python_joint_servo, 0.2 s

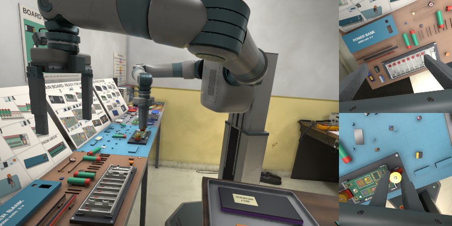R joints 85 35 -98 129 -100 84 142, 441 -118 43, -1 1 -100, -72 -69 0, 24. L joints 101 50 -93 80 -84 97 2, 675 403 214, -1 0 -100, -47 -88 0, 128. Torso joints 715. Base. Camera 533 894 352, -22 -95 -21, -97 21 7
right.servo_j([1.476, 0.606, -1.705, 2.258, -1.750, 1.468, 2.473])
right.gripper.move(0.024)
left.servo_j([1.757, 0.865, -1.620, 1.399, -1.468, 1.685, 0.043])
left.gripper.move(0.128)
torso.move(0.715)
base.move(0.000, 0.000, 0.000)

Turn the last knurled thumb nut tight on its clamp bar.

right.servo_j([1.476, 0.606, -1.705, 2.257, -1.748, 1.469, 2.474])
right.gripper.move(0.019)
left.servo_j([1.758, 0.866, -1.620, 1.400, -1.468, 1.685, 0.043])
